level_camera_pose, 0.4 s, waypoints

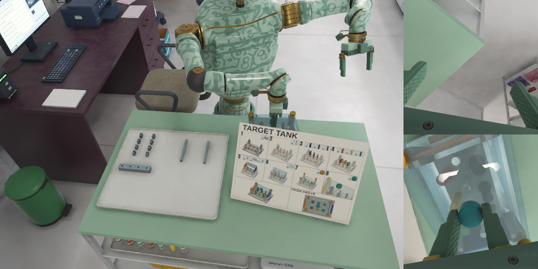R 221 933 927, 0 100 -1, 14 0 99, 29. L 574 825 1088, 10 92 -37, 96 0 28, 110. Base. Camera 1056, -6 73 68, 100 8 0
R555733482500600499514500599029 L644706522510592463596500528110 B500500500

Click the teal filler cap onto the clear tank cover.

R555736482500600499514501599000 L643706522
